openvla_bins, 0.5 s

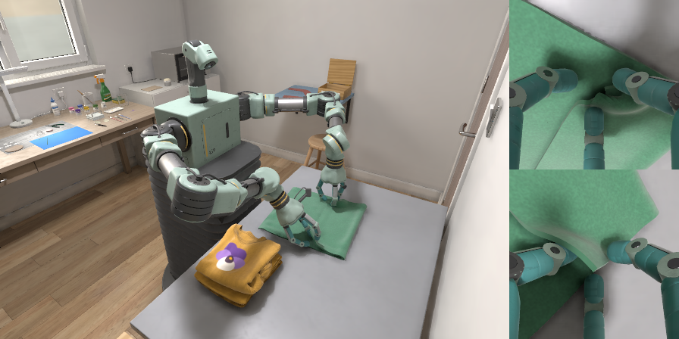R 180 217 961, 63 75 21, -10 35 -93, 28, tips 0 -23 146, 18 10 146, -19 11 146. L 294 115 1151, 6 88 48, 88 -27 39, 34, tips 0 26 147, 21 -12 146, -21 -12 146. Base. Camera 1483, -2 -87 -50

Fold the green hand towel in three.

108 111 129 128 128 128 72 128 128 128 128 128 128 128 128 128 123 115 125 128 128 128 73 128 127 128 127 129 128 130 129 128 128 128 128
